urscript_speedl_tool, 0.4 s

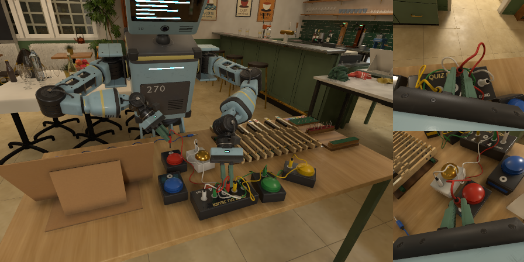R -117 476 839, 67 70 -24, -35 1 -94, 12. L 115 495 562, 2 71 -70, -100 0 -2, 12. Base. Camera 602, 1 47 89, 100 -2 0

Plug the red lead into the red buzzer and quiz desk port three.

speedl(in_tool([0.000, 0.000, 0.000, 0.00, 0.00, 0.00]), a=5) # right
rq_move(255) # right
speedl(in_tool([-0.042, 0.006, -0.053, 0.01, 0.00, -0.01]), a=5) # left
rq_move(255) # left
set_base([0.000, 0.000, 0.000])
